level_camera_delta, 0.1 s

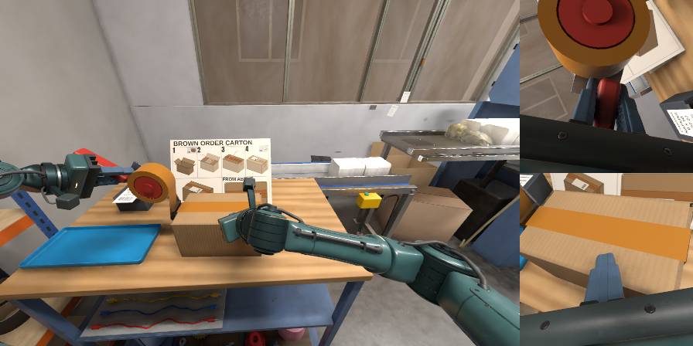R -73 348 358, -42 55 72, 87 0 50, 0. L -379 252 425, 50 39 77, -61 79 -1, 22. Base. Head 8 30. Camera 507, 0 50 87, 100 0 0

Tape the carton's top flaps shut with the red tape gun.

R501508500498500499500 L505516499500501496478 E499500
